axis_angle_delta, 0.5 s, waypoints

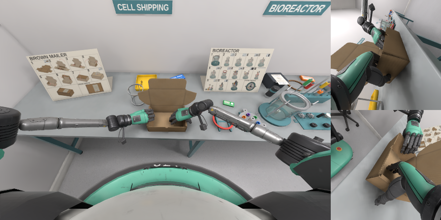R 410 -100 19, 14 -6 -99, 1 100 -6, 96, tips 15 -13 123, 21 106 124, 3 109 125, -12 107 122, -28 103 103. L 431 98 38, 57 -32 -76, 2 93 -38, 17, tips 15 -32 123, 22 -64 125, 4 -65 127, -13 -66 121, -27 -82 109. Base. Head 0 54. Camera 80 -1 640, 57 0 -82, 0 -100 0

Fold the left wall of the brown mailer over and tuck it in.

right position: -0.1 -0.4 -1.0; rotation: -0.97 0.23 -0.07 2.8; gripper: 9.1; thumb: 0.0 0.0 0.0; index: 0.0 0.0 0.0; middle: 0.2 -1.2 0.3; ring: 0.0 0.0 0.0; little: 0.0 0.1 -0.1
left position: 0.2 0.4 0.5; rotation: -1.00 0.01 0.09 6.7; gripper: 0.2; thumb: 0.4 -2.8 -1.1; index: -0.1 1.6 -0.5; middle: 0.0 1.6 -0.7; ring: 0.0 0.3 0.0; little: 0.0 0.5 0.0
base: 0.0 0.0 -0.1
